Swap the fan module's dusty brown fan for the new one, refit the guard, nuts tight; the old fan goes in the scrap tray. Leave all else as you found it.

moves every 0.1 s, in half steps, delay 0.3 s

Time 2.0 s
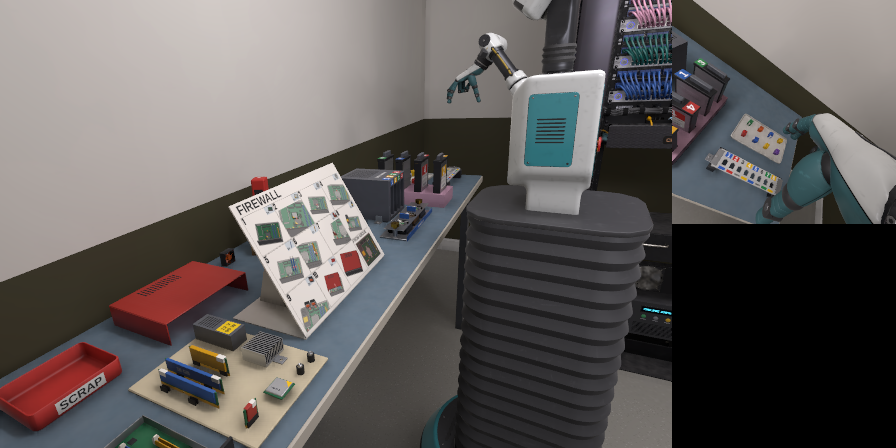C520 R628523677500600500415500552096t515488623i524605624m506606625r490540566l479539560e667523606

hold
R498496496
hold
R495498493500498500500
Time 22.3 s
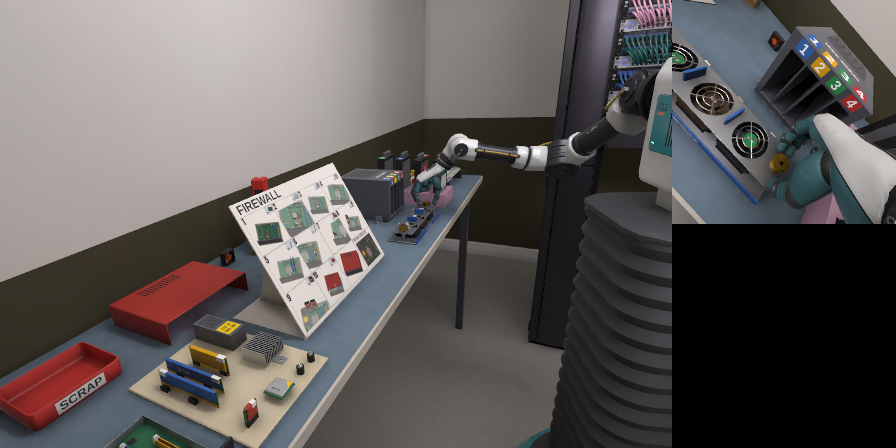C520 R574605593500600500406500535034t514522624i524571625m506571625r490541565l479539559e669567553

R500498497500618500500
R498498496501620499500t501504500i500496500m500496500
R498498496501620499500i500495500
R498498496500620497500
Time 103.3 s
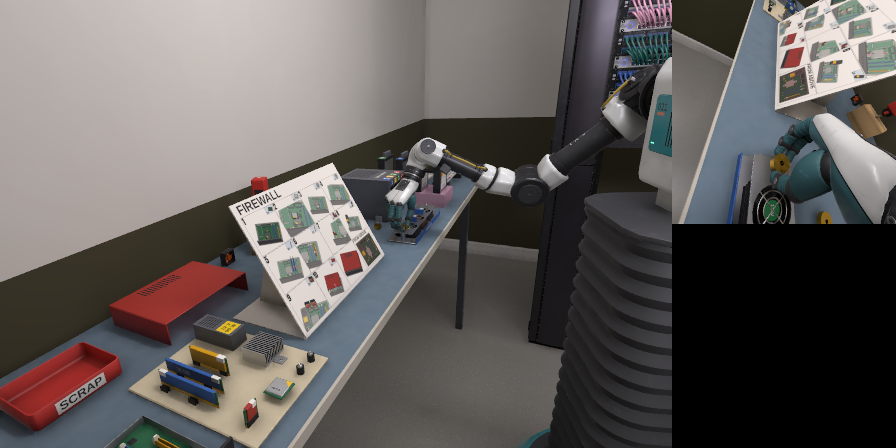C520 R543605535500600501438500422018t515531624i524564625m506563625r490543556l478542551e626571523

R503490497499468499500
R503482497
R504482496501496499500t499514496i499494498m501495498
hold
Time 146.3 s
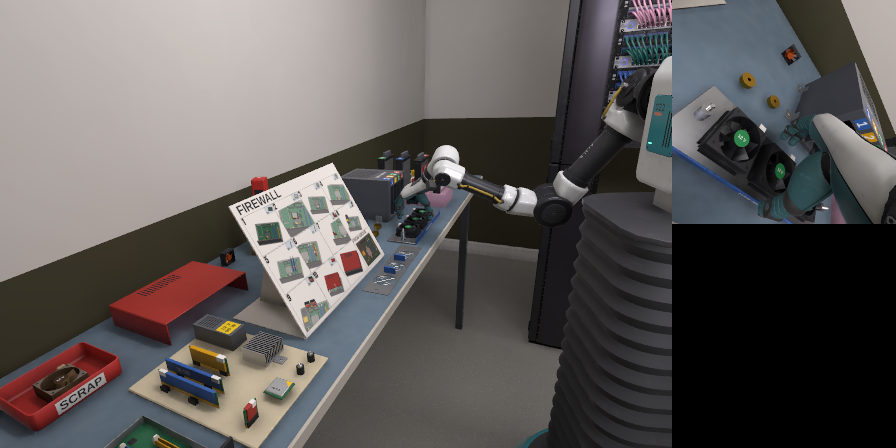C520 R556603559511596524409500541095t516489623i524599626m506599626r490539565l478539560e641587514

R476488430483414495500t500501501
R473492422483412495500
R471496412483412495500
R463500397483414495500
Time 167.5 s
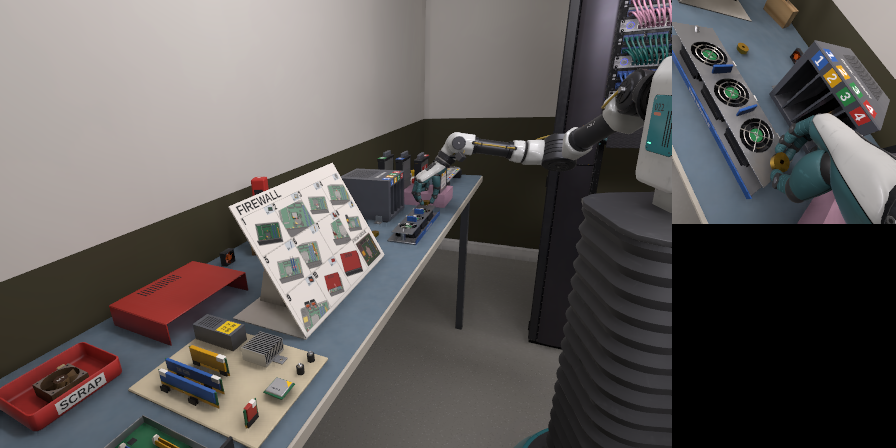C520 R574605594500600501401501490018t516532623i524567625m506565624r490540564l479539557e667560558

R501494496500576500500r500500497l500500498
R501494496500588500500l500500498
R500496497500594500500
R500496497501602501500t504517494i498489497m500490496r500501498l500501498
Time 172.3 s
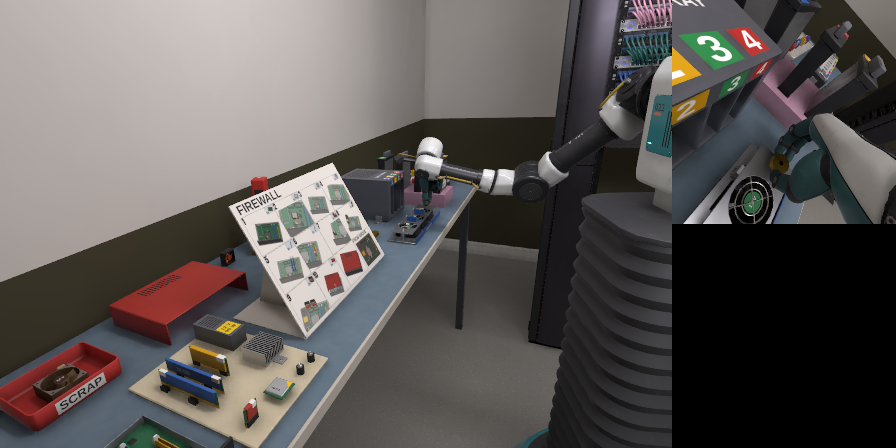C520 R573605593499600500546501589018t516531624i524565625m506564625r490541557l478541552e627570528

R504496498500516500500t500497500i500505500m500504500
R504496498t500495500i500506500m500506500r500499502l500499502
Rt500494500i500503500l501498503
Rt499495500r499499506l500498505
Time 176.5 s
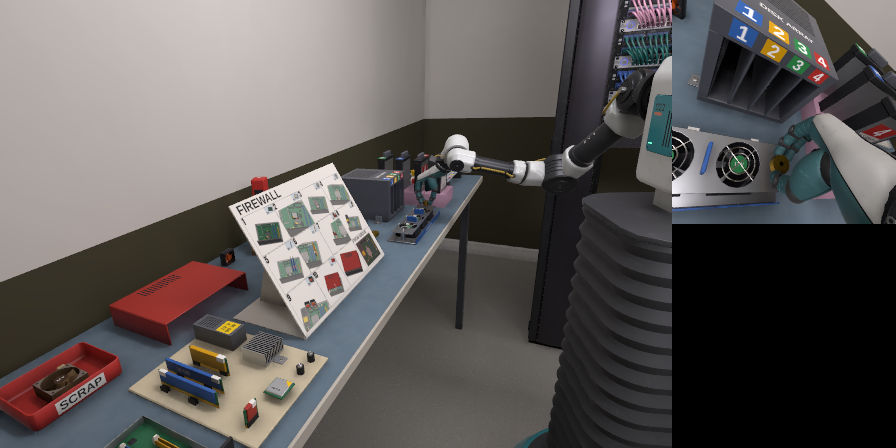C520 R573604594499600500454500589018t516531624i524563625m506564625r490540559l479540553e658577541

R501496499501614499500
R501496499499608499500t502518494i499492497m500490496r499501499l500501499
R500496497500592500500t501512497i499495499m500494498
R503494497501568499500t500503500i500499500m500498500r500500501l500500501
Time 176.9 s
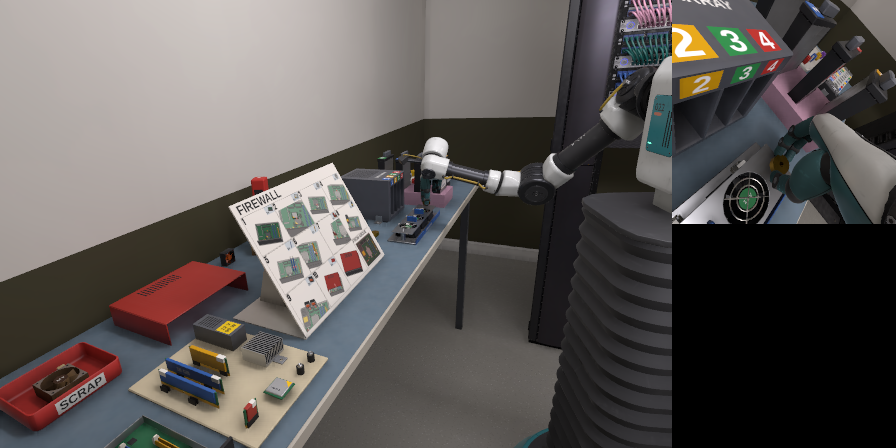C520 R573605594499600500532500595018t515531624i524563625m506564625r490542557l478541551e634574529

R503494497501540499500t500499500i500502500m500501500r501499501l500499501
R503496497500504500500t500497500i500503500m500503500
R503496497499470501500t501494499i500506500m500506499
R503496497500438500500t501493500i499507500m500506499r500499504l500500501
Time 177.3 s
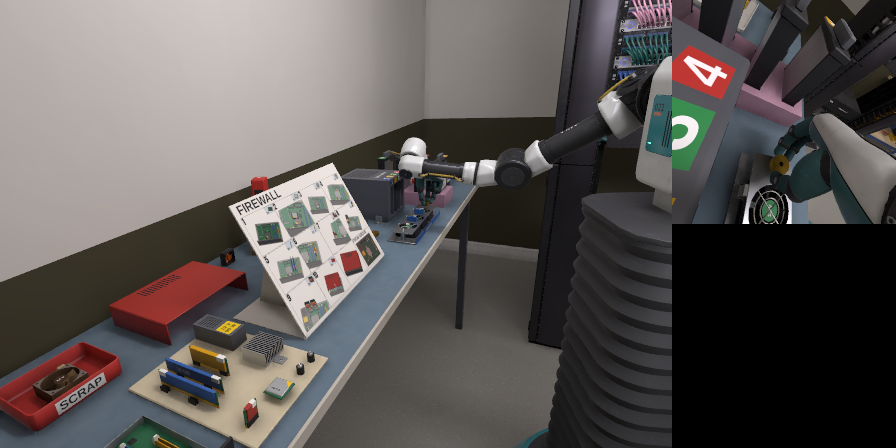C520 R573604594500600500574500567020t515529625i524564625m506565626r490542557l478542552e619562528

R504496498500414500500t500495500i500505500m500504500l501498506
R504498498500398500500i500502500l501498505
R503496497500386500500r499500502l500499502
R503496497501384501500r499500502l500500502
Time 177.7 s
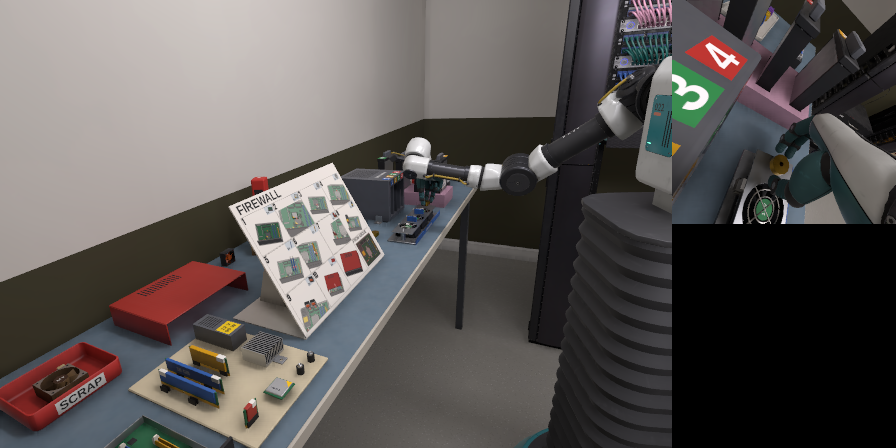C520 R573604594500600500545500589034t516523624i524571625m506572625r491540560l478540554e629572528

R501496499501384501500
R501496499500384500500r500500502
R500494497499382501500t500504500i500496500m500495500r500500503l501500502
R501494496499390501500
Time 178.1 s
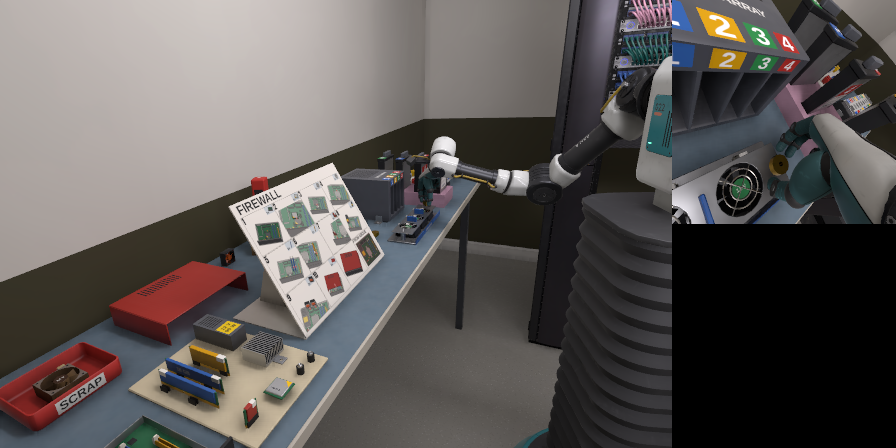C520 R573605594500600501467499594034t515522624i524572625m506572625r490540563l478539558e653578538

R501494499499400501500t500504500i500496500m500495500
R500496500499408501500t500504500i500496500m500495500
R499496501499414501500i500496500
R499494501499424501500t500503500i500496500m501500500
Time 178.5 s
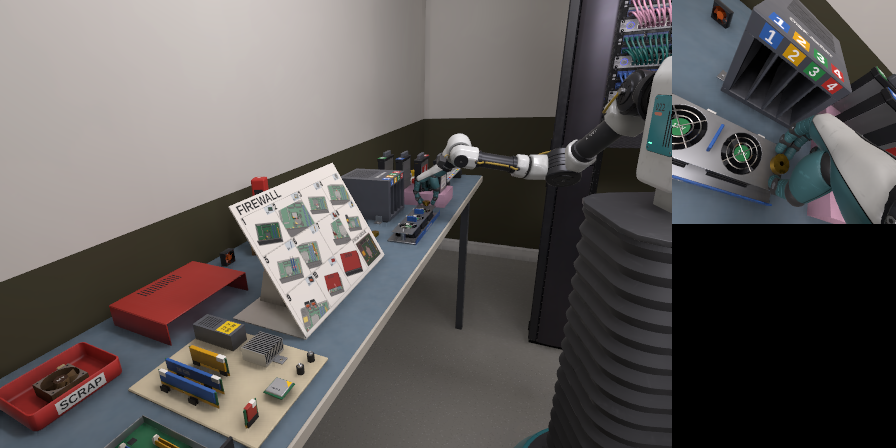C520 R574605593501600501410500544026t515526624i524568625m506567625r490540566l479539560e669567553

R501494499499442501500t500501500i500499500m500498499
R501494499500466500500t500510498i499497499m500494498r500500498l500500498
R501496499500500500500t501516495i499494498m500491497r500500497
R501496499500530500500t500513496i499495498m500494497l501500497
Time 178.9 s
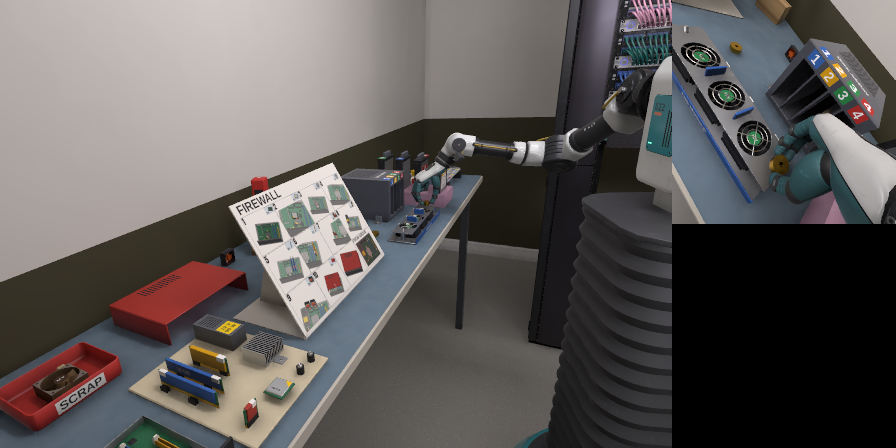C520 R573604594500600500400500493022t516528624i524564625m506565625r490540566l479539560e667560557

R503496497500558500500t500514496m500494498r500500497
R503496497500576500500t500513496m499493497r500500497l501500497
R500496497500586500500i499495499
R500496497500592500500t501512496r500500497l500500498
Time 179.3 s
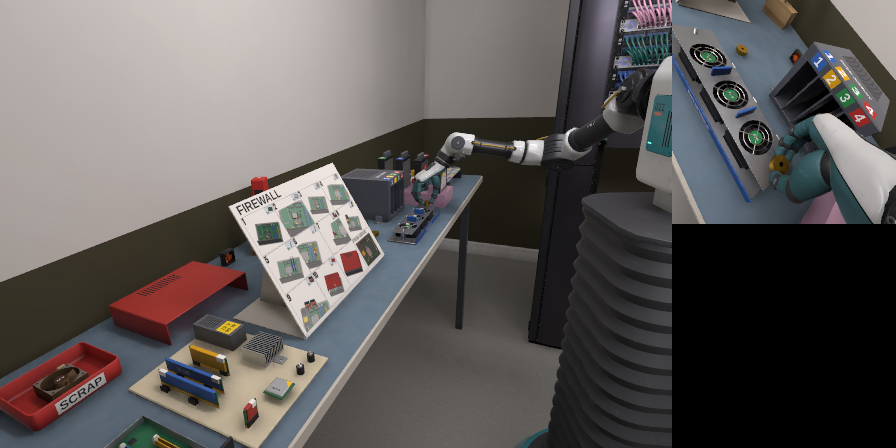C520 R573605594500600500400500508019t516530624i524564625m507565625r490540563l479539557e669561557

R500496497500600500500l500500498
R500496497500610500500t501513496i499494498m500492497r500501497l500500498
R500496497500618500500t501515495i499493498m500491497l500501498
R501496499501616499500t501518494i499492497m500490496
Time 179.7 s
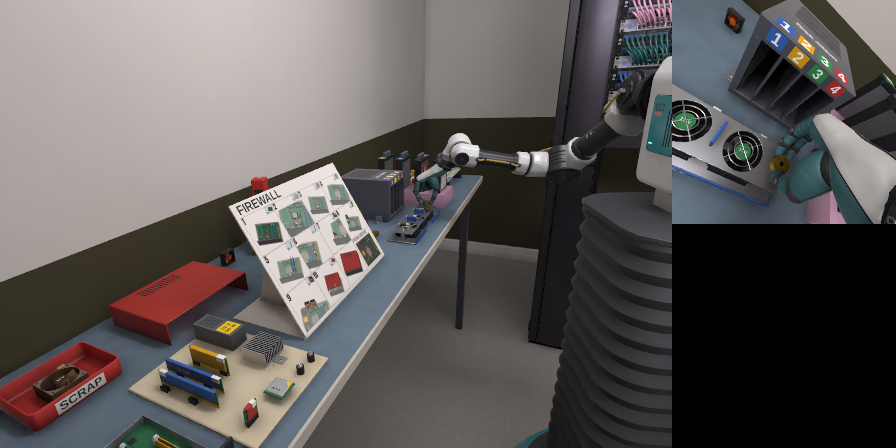C520 R573605593500600499425500566018t516531624i524564625m506565625r490540559l479539554e666572549

R501496499501616499500t501519494m500489496r500501499l500501499
R501496499501616499500t501520493i499491497m500488495l500501499
R501494499501612499500m500488496r499501499
R501494499500604497500
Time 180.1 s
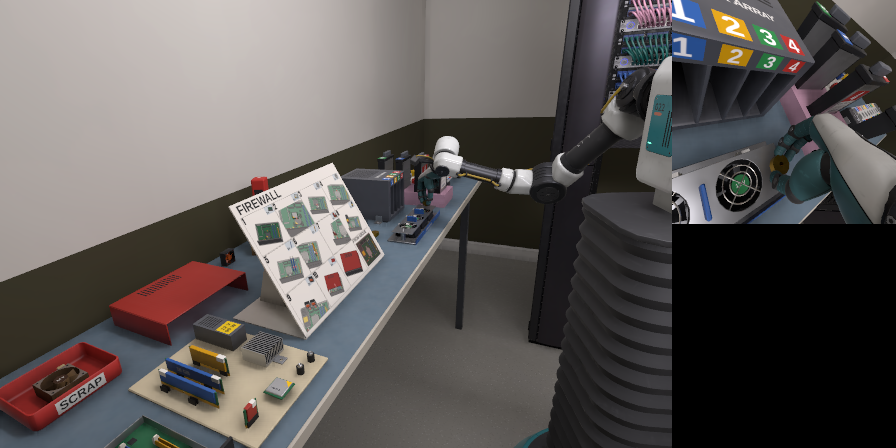C520 R573605594499600499497501600018t516530624i524563624m506564625r490541557l479540552e644578533

R500494497500586500500t501512497i499496499m499493498r500501500
R501494496500562500500t500501500i499500500m500499500r501500500
R503494497500532500500t501498500i500502500m500502499
R503496497500498500500t501496500i500504500m500504499
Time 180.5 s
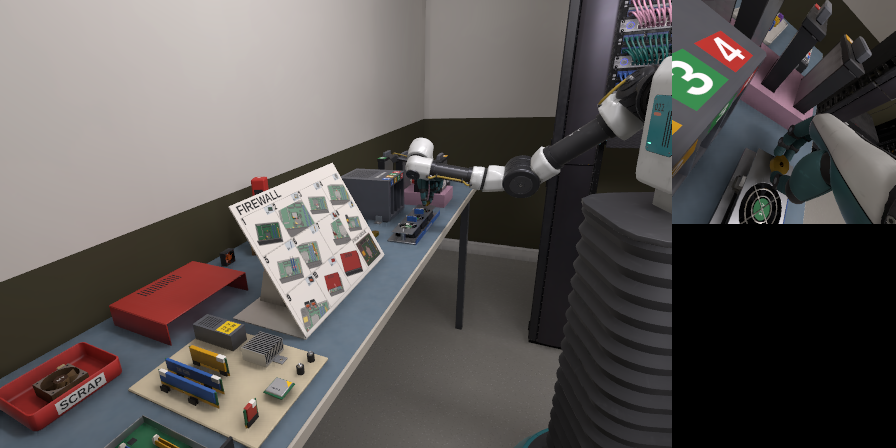C520 R573605594500600500564500577018t515530624i524563624m507565626r490542556l478541551e623566528

R503496497500464500500t501494500i500506500m500505499r500499502l500499501
R503496497500432500500t500494500i500507500m500505500r499500504l500499504
R504496498501410501500i500504500m500503500r499499503l500499503
R504498498501394501500r500499506l501499506
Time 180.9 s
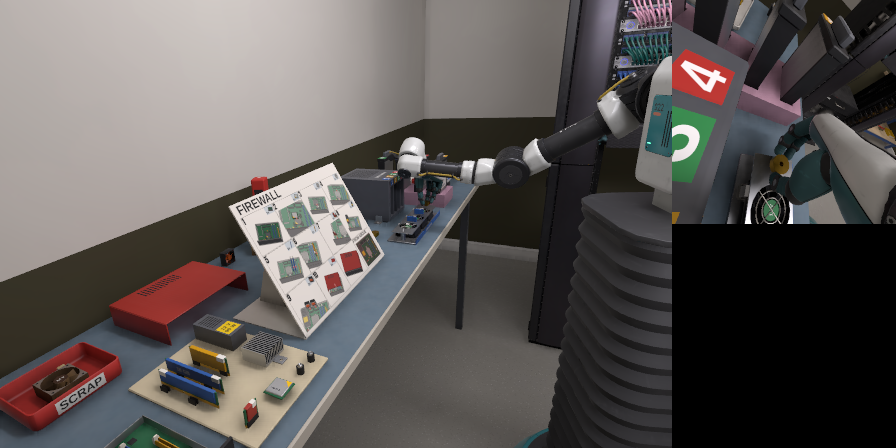C520 R573604593500600500567500575026t516526624i524567625m507569625r491542557l478541551e622565528

R504496498500386500500r500499505
R501496499500384500500i500500501
R501496499500384500500r500500502l500500502
R501496499500384500500r500500502
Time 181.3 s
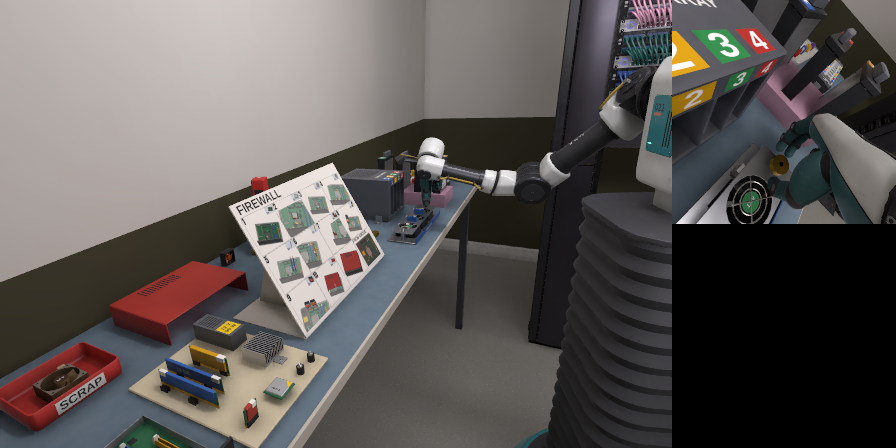C520 R573605594500600500503500600034t515522624i524571625m507572625r490540563l479539558e642578532

R503494497499384501500t500504501i500495500m500496501
R501494496499392501500i500494500
R501494499499402501500t500504500i500494500m500495500
R500496500499410501500t500505500i500495500m500494500
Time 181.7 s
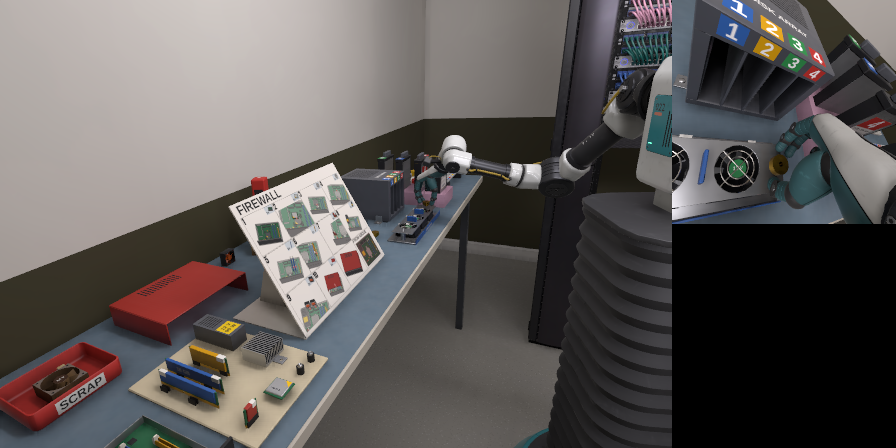C520 R573605594501600501429500570033t515523624i524570626m507571625r490540566l479539559e664573547

R500496503499414501500t500504499i499498499m500497499
R499496501499428501500t501511497i499494498m500495498r500500498l500500498
R501496499497446500500t501518494i498491497m499492496r500500497l501500497
R501494499499466501500
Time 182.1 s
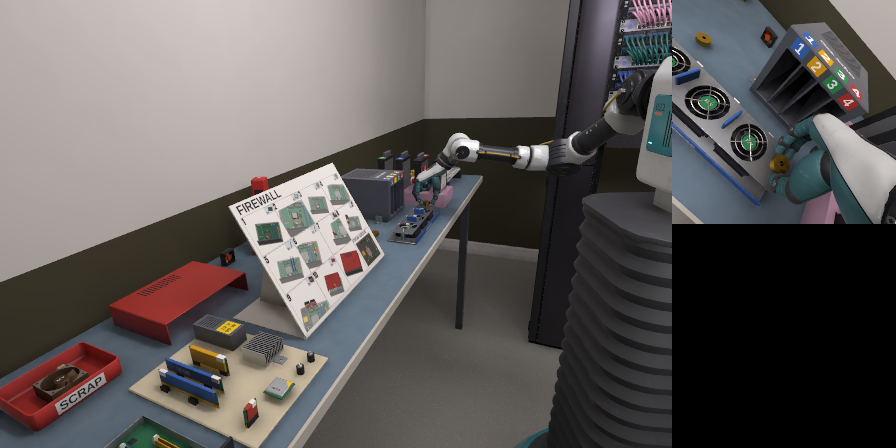C520 R573605594500600501401500512022t515528624i524565626m506565626r490540566l479539560e669562556

Rt500513496m500494498r500500497l501501497
R500494497500496500500r500500497
Rl500500498
Rr500500497l500500498
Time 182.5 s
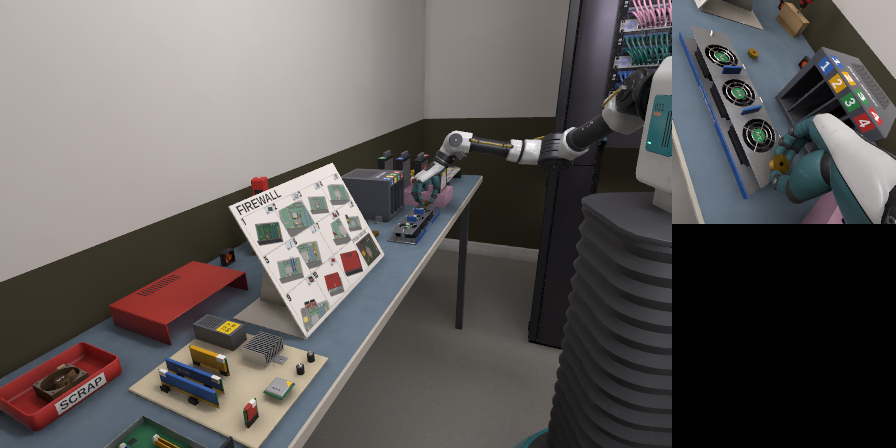C520 R573605594500600500401500485018t516531624i524564625m506564624r490540563l479539556e665560557

hold
Ri499493498r500501497l500501498
R503492497
hold
Rt499514496r499501498l500501498
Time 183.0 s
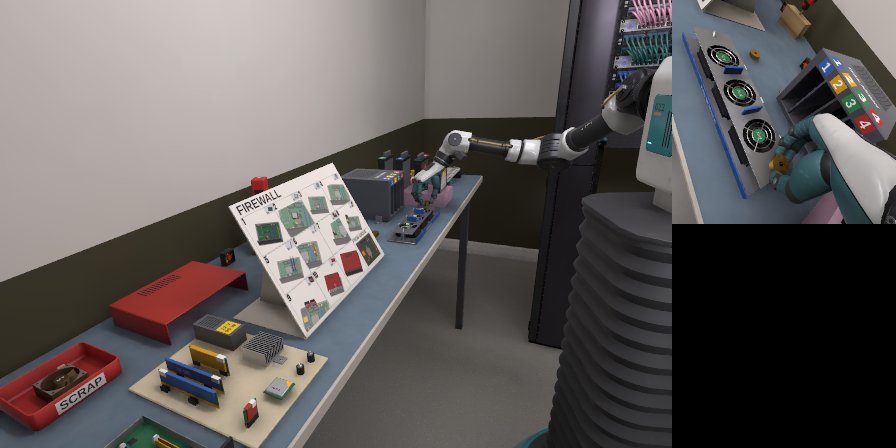C520 R573605594500600500401500485019t516530624i524564625m506564625r490540560l479540554e664560557

hold
hold
R500492497501514501500r500502499
R500492497501530501500
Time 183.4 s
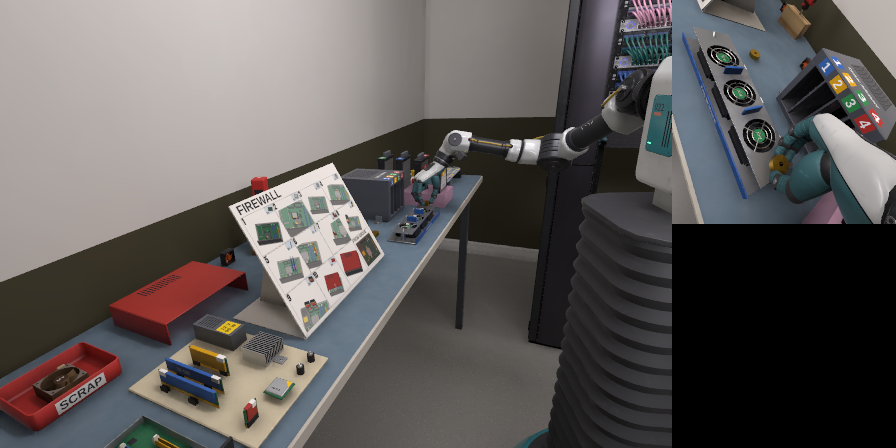C520 R573605594500600500401500485019t515530624i524564625m506564625r490541557l478541552e665560557

R500492497500552500500
R501494499500572500500t502514496
R501494499500584500500
R500494497501590501500
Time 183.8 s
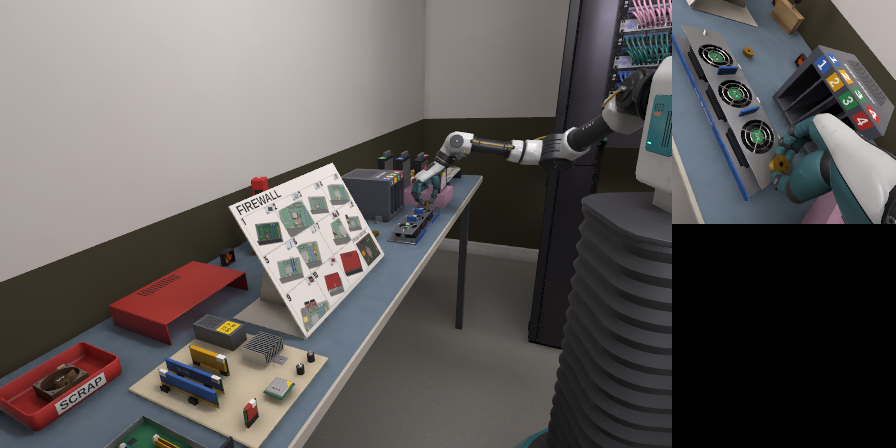C520 R573605594500600500400500499019t514530624i524564625m506564625r490543556l478542551e668561557

R500494497500596500500t503516495i499492497m499493497
R501494499500608500500t503514496i499492498
R500494500500618500500t503517495i498491498m500492497
R499494499501616499500t503519494i498490497m500492497
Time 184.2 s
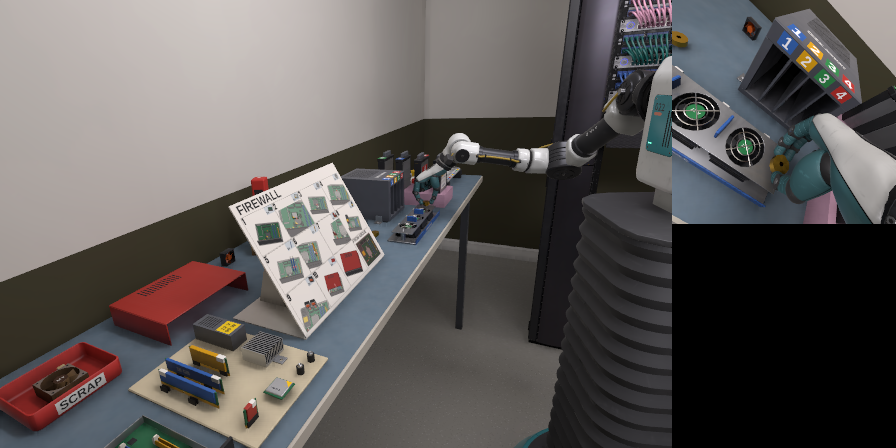C520 R573605594500600500416500554018t514530624i524564625m506564625r490543556l478542551e667571550

R500494497501614499500t503520493
R501494499501616499500t503519494
R501494499501616499500t503518494i498492497m500493497
R501492499500608497500
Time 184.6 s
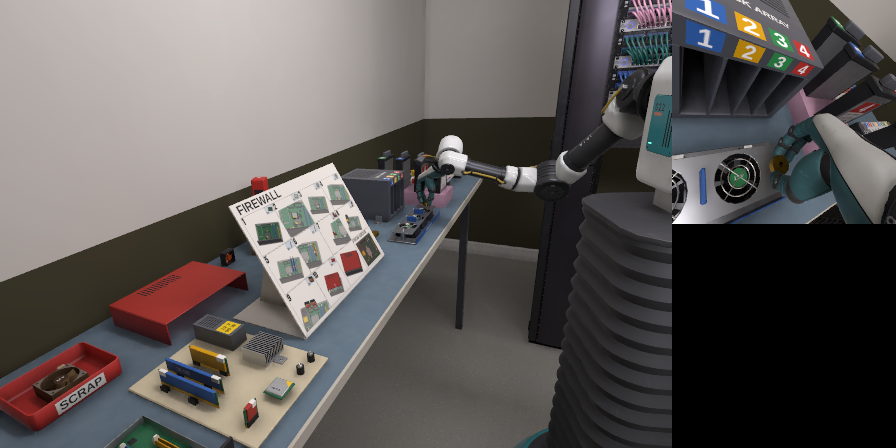C520 R573605594499600499481500598018t514530624i524563625m506563625r490543556l478542551e646578534

R501492499500594497500t502512496i499494498m500496498
R501492499500570500500t501503499i500498499m500498499
R503492497500542500500t500499500i500501500m500501500
R503492497500508500500t501496500i500503500m500503500
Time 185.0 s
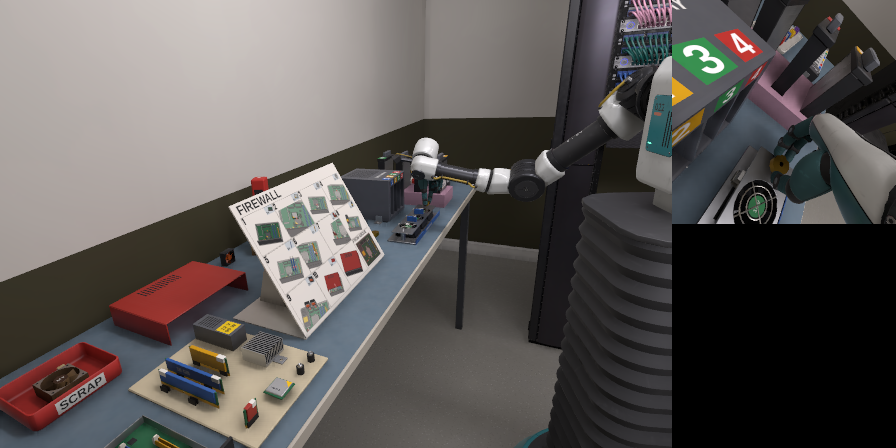C520 R573605594499600500555500584018t514530624i524563625m506564625r490543556l478542551e624567528

R503494497500476500500t501495500i500506500m500505500
R504498496500442500500t501493500i499507500m500506500r500499502l500499501
R504498498499418499500t501495500i499505500r500498506l500498505
R504498498500398500500r500498504l500499504
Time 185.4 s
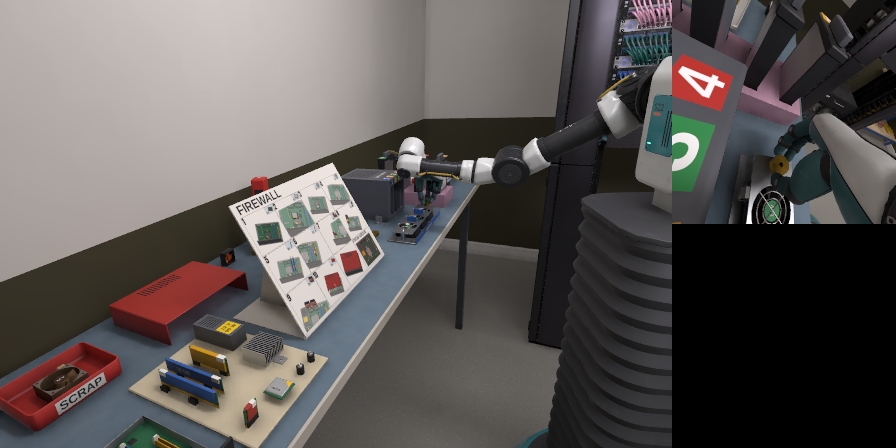C520 R572604594499600500571500570023t514528624i525566625m506567625r490543556l478542551e621564528

R504498498500386500500m501500500r500498507l501499506
R504498496500386500500r500499505
R503496497500386500500l501499504
R501496499500382500500r500500502l500500502
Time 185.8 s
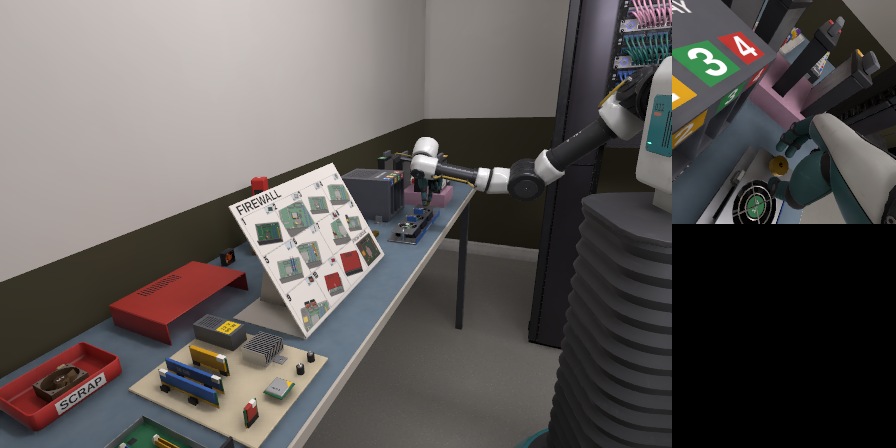C520 R573604594500600500519500598034t515522624i524572625m506572625r490541560l478540555e640577532

R501496499500382500500t500503500i500496500m500496500
R501496496499390501500t500509500
R500494497499400501500t500506500i500496500m500496500
R501494499499408501500i500496500m500496500
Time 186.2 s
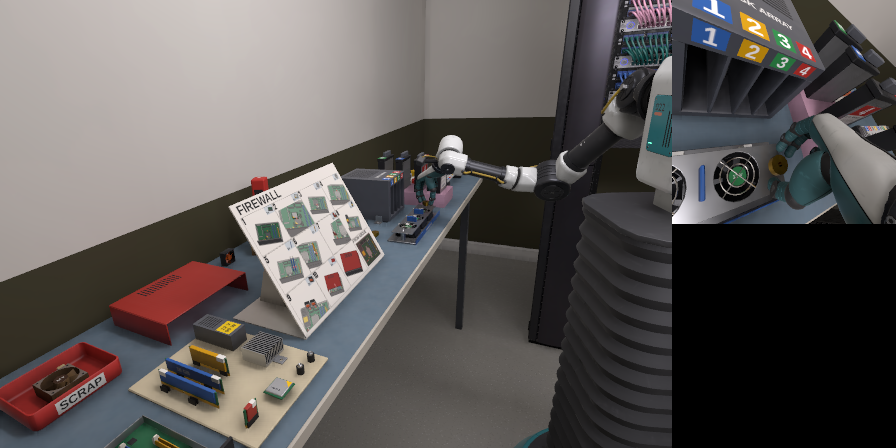C520 R573604594501600501441500581034t515522624i524572625m507571625r490540565l479539559e663574546

R501496501499416501500t500502500i500496500m500496500
R501496501497424503500i500496500m500499500
R500496500497440500500t500499500i499500500
R501496499500464500500t501508498i499496499m500496499r500500499l500500499
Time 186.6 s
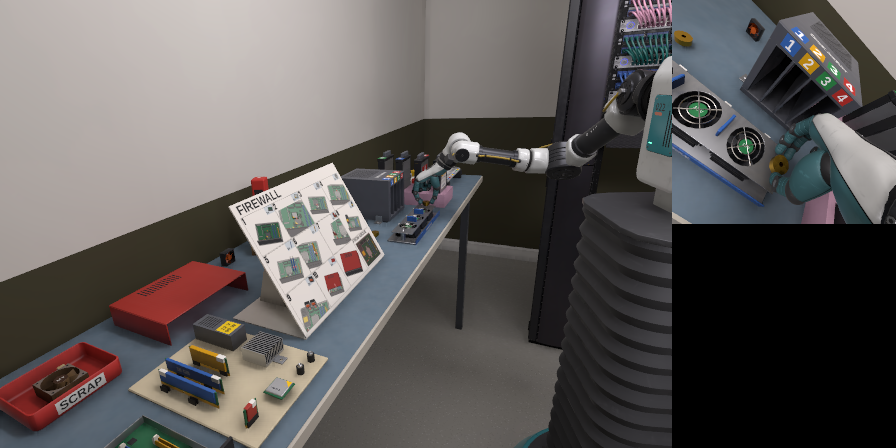C520 R573604593501600501403500524023t515528624i524566625m507566625r490540566l478539559e669563556

R500496497500496500500t501516495i499492497m499492497r500500497l501500497
R503496497500526500500t501514496i500493498m499493497
R503496497500556500500t501514496i499493498m500493497r500500497
R501494499500576500500m500494498r500500497l501500498
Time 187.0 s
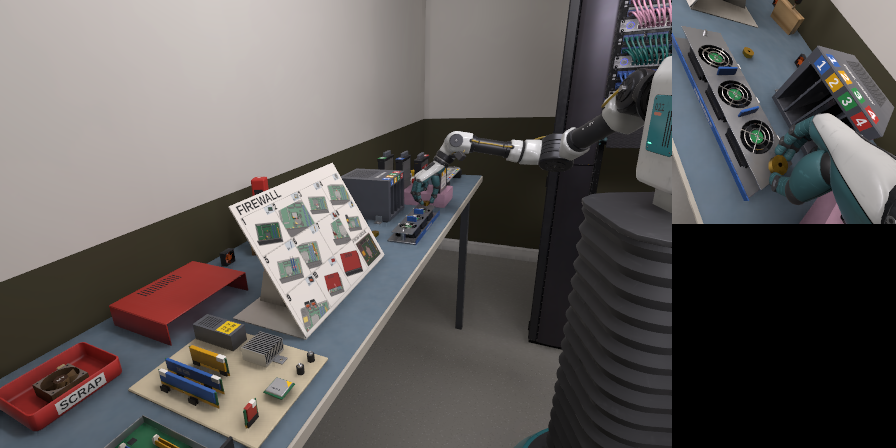C520 R573604594500600500401500488020t515529624i523565625m507565625r490540565l478539559e666560557

R500496497500586500500t502514496i499492498m500493498l501500498
R501496496501590501500t502513496i499493498m500494498r500500497l500500498
R500496497501600501500r500500497l500500498
R500496497500610500500t503515495i498492497m500493497l500500498
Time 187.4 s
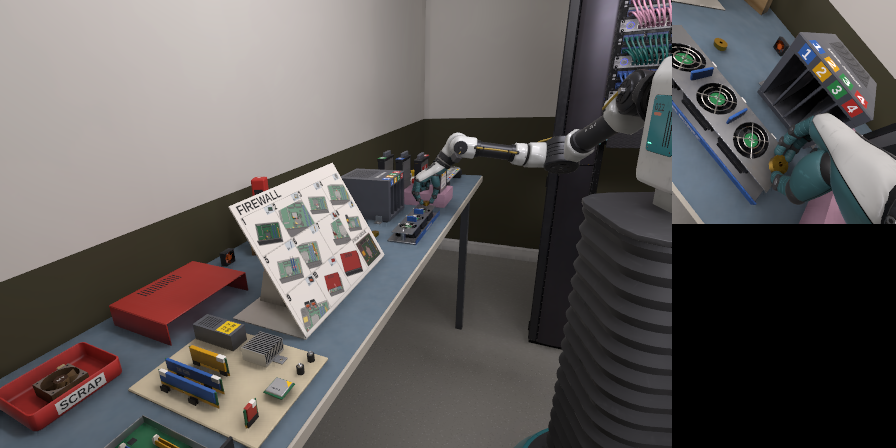C520 R573604594500600500404500529019t514530623i524564625m506564625r490540561l479539556e670565554

R500496497500616500500t503518495i498491498m499492497r500501498l500501498
R500496497500614500500t503520493i498489497m499491496
R499496499501616499500l500501499
R499496499500618497500t503521493i498488496m500490496r499501499l500501499
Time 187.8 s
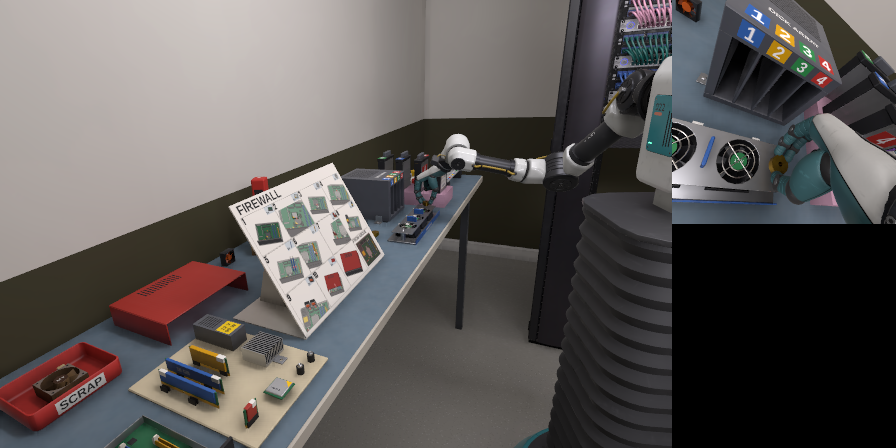C520 R573604594499600500447500585018t515530623i524564625m506564625r491540558l479540553e657577541

R500496497499614499500m500491497
R500496497499606499500
R500494497500590497500t502513496i499494498m500494498
R500494497501566499500t501502500i500499500m500499500
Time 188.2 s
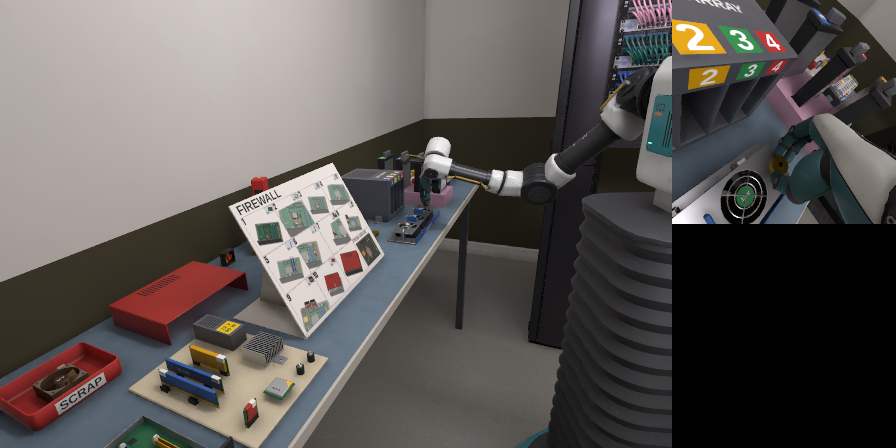C520 R573604594499600500526500597018t514530624i523564625m506563624r490541557l478541552e633574529

R503494497500534500500t501498500i500502500m500502500
R503496497499500501500t501496500i500504500m500503499
R503496497497468500500t501494500i500506500m500506499r500500502l500499501
R503496497500436500500t501494500i500506500m500506500r501498503l500500503
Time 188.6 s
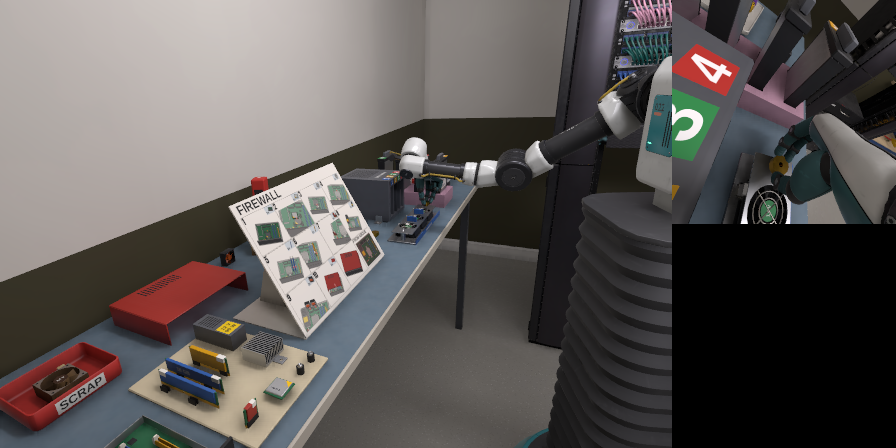C520 R573604594500600501573499568020t513529624i524564625m506564625r490541557l478541551e619562528

R504496498500414500500i500503500r500499506l500499503
R504498498500396500500r500500504l501498504
R503496497500386500500r500499503l501499505
R503496497500384500500r500500502l501499504
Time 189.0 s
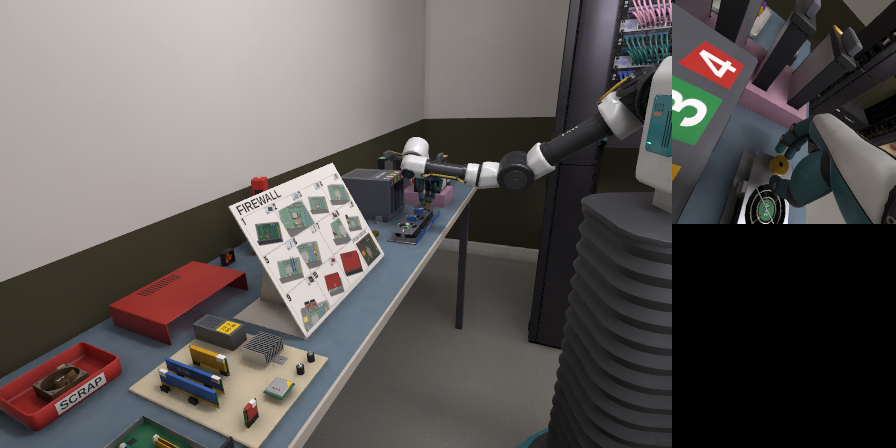C520 R573604594500600500550500586032t514523624i524571625m506570625r490540559l478541553e630572529

R503496497500386500500r500500502l500500502
R501496499500384500500r500500502l500500501
R500496497499382501500t500504500i500496500m500496500r500501502l500500501
R500494497499392501500
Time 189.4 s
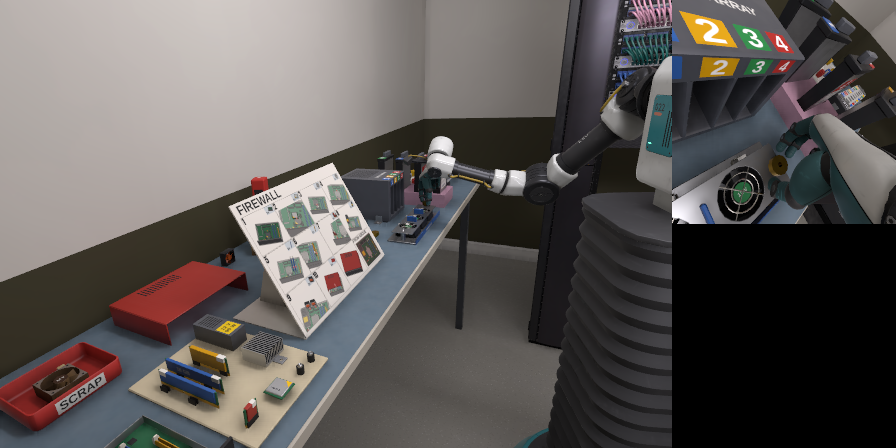C520 R573604594501600500475500597034t515522624i524571625m506571625r490540564l479539558e653578538

R501494499497402503500i500496500m501496500
R500494500497408503500t500503500i500496500m501496500
R500496500499414501500i500496500m500496500
R500494500499426501500t500503500m500496500
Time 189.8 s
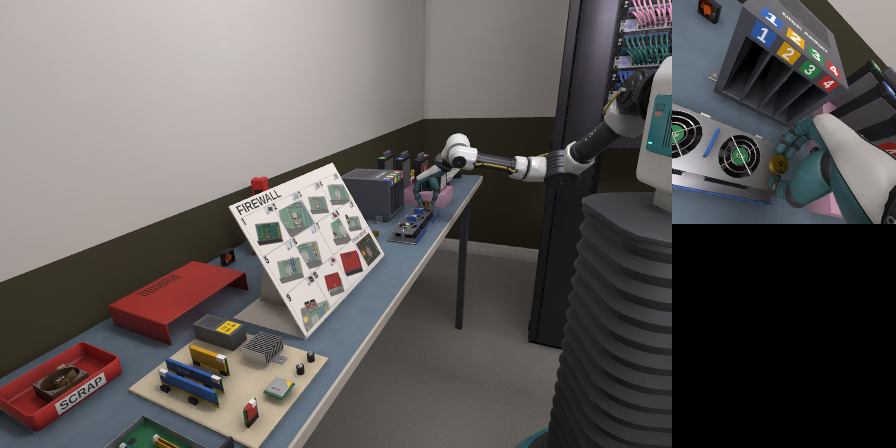C520 R573604594501600501414500550027t515525624i524568625m506568625r490540566l479539560e669567553

R500494500499444501500t500503500i500501500m500501500
R501494499499470501500m500501500
R503496497500502500500i500497499m500498499
R503496497500534500500t501511497i499492498m500493498r500500498l500500498
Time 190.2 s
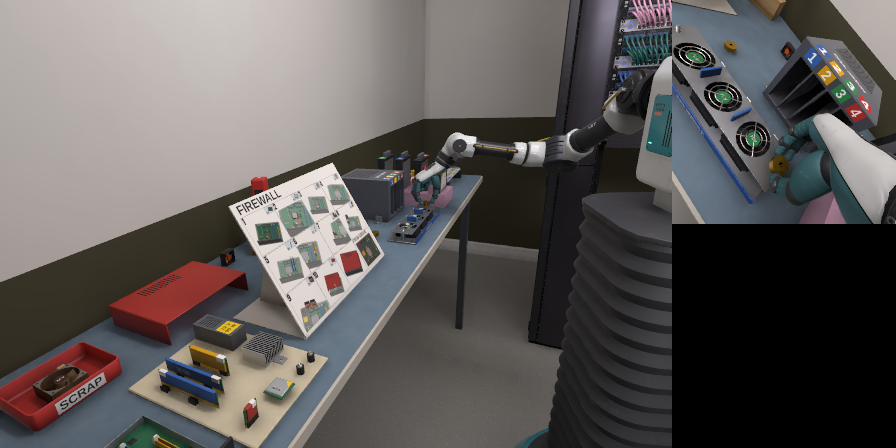C520 R573604594500600500400500496022t515528624i524565626m506564625r490541566l479539560e666560557

R501496499500562500500t502519494i499489497m499489496r500500497l501500497
R501496499500578500500t503520493i498489497m499489496
R500496497500586500500t503520493i498489497m499489496r500500497l501501497
R500496497500592500500t502516495i498490497m500492497r500500497
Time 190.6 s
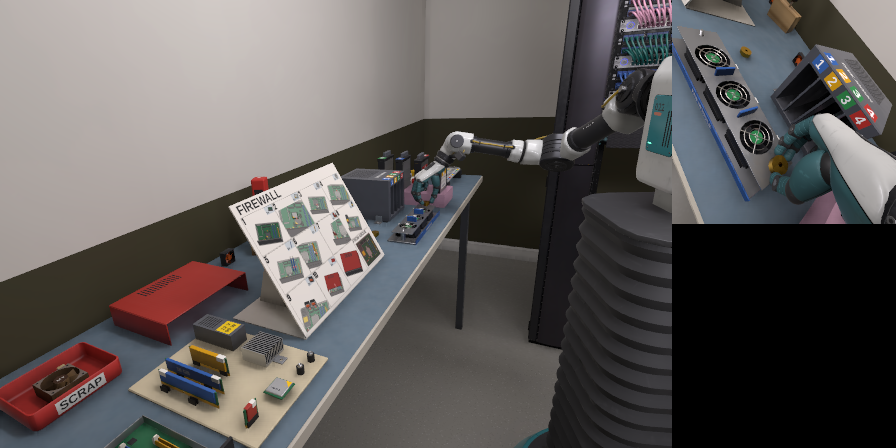C520 R573604594500600500400500503019t514530624i524564625m507564625r490541565l479539559e669562557

R500496497500600500500t502515496l500500498
R500496497501612499500t503517495r500500497l500500498
R500496497501616499500t503519494i498489497m500491497l500500498
R500496497501616499500r500501497l500501498
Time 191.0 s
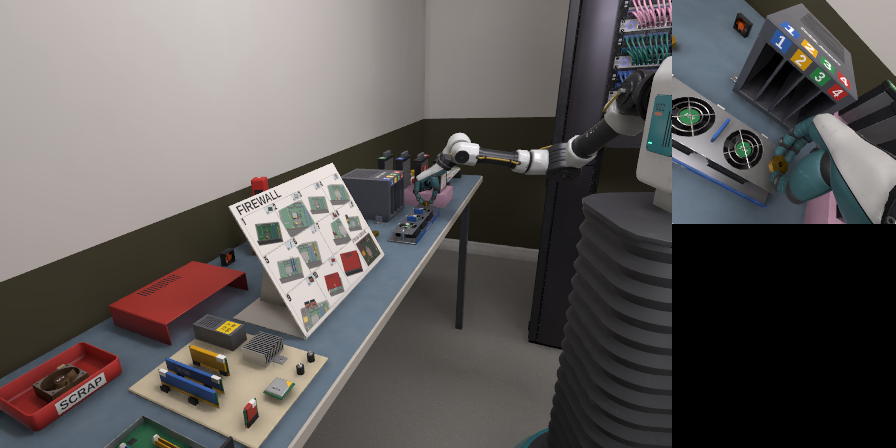C520 R573604594500600499420500560018t515530624i524564625m506563625r490540561l479540555e665572548

R500496497501616499500t502518494i498490497m500492497l500501498
R500496497500618500500t502516495i498491497m500493497
R500496497500614500500t502514496i499492498r499501498l500501499
R500496497499606499500m500494498l500501499
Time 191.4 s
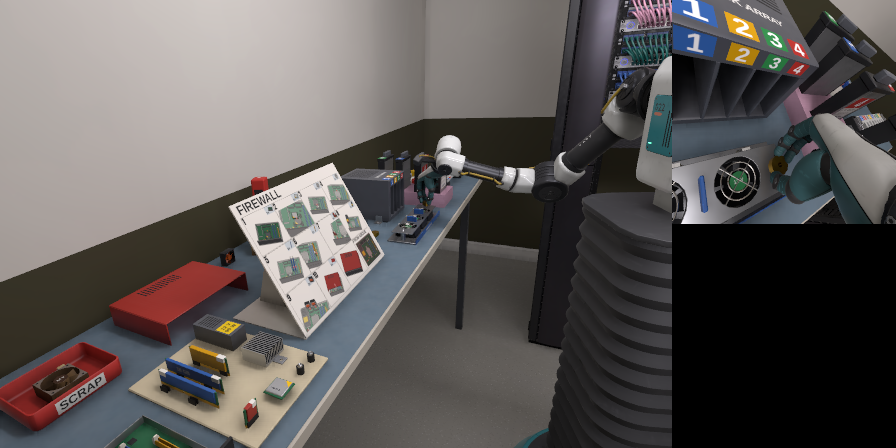C520 R573604594499600500488500599018t515530624i524563625m506563625r490541558l479540553e643578533

R500496497500584497500t501507498i499496499m500497499r500501500
R500496497499560499500t501500500i499500500m500499500r501499501l500499501
R503496497500534500500t501498500i499502500m500502500l500499501
R503496497500514500500t501496500i500504500m500503500
